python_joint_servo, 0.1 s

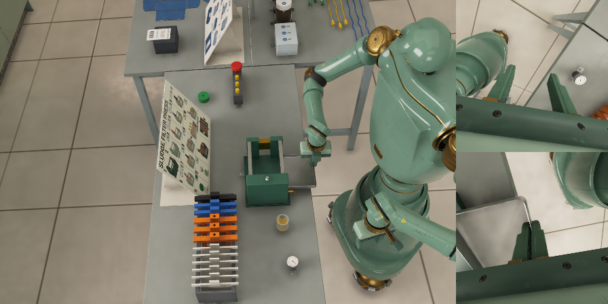R joints 45 28 -69 114 90 -126 44, 352 -98 42, 0 -2 -100, -96 27 -1, 2. L joints 95 77 -86 127 127 -112 -4, 368 339 241, 1 0 -100, 100 0 1, 50. Torso joints 341. Base. Camera 846 824 1584, -10 -57 -81, -96 27 -7
right.servo_j([0.784, 0.486, -1.199, 1.990, 1.576, -2.204, 0.762])
right.gripper.move(0.002)
left.servo_j([1.659, 1.351, -1.507, 2.223, 2.217, -1.953, -0.065])
left.gripper.move(0.050)
torso.move(0.341)
base.move(0.000, 0.000, 0.000)

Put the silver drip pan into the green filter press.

right.servo_j([0.802, 0.478, -1.147, 1.894, 1.563, -2.168, 0.643])
right.gripper.move(0.000)
